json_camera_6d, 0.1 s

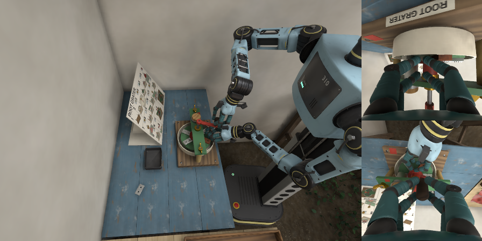R 181 -1 945, -28 62 73, 15 78 -61, 9, tips 18 -12 131, 19 13 131, -19 15 132, -19 -13 131. L 153 71 1076, -85 8 51, -28 76 -59, 3, tips 19 10 131, 19 -10 131, -19 -10 131, -19 10 131. Base. Camera 959, 2 -61 -79
{"right": {"position": [0.181, -0.001, 0.945], "rotation": [0.946, 0.060, 0.318, 0.154, 0.780, -0.606], "gripper": 0.009, "thumb": [0.018, -0.012, 0.131], "index": [0.019, 0.013, 0.131], "middle": [-0.019, 0.015, 0.132], "ring": [-0.019, -0.013, 0.131]}, "left": {"position": [0.153, 0.071, 1.076], "rotation": [0.437, 0.647, 0.625, -0.282, 0.758, -0.588], "gripper": 0.003, "thumb": [0.019, 0.010, 0.131], "index": [0.019, -0.010, 0.131], "middle": [-0.019, -0.010, 0.131], "ring": [-0.019, 0.010, 0.131]}, "base": [0.000, 0.000, 0.000]}

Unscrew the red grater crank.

{"right": {"position": [0.158, -0.066, 0.994], "rotation": [0.951, 0.052, 0.306, 0.151, 0.784, -0.602], "gripper": 0.009, "thumb": [0.018, -0.013, 0.131], "index": [0.019, 0.013, 0.131], "middle": [-0.019, 0.012, 0.131], "ring": [-0.019, -0.014, 0.131]}, "left": {"position": [0.153, 0.072, 1.076], "rotation": [0.437, 0.648, 0.624, -0.281, 0.758, -0.589], "gripper": 0.006, "thumb": [0.019, 0.013, 0.132], "index": [0.019, -0.010, 0.131], "middle": [-0.019, -0.010, 0.131], "ring": [-0.019, 0.010, 0.131]}, "base": [0.000, 0.000, -0.001]}
